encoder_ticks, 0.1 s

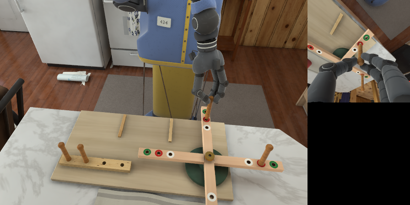R joints 132 9 -105 127 -54 9 80, 540 175 197, 24 22 -95, -66 75 0, 6, tips 0 -14 175, 15 15 177, -15 14 177. Torso joints 649. Base. Camera 1133 89 764, -68 -13 -72, -19 98 0
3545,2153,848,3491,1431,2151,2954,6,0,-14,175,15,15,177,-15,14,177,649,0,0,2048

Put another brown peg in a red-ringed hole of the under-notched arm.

3542,2151,847,3492,1431,2146,2954,0,0,7,165,15,-5,169,-15,-4,168,649,0,0,2048
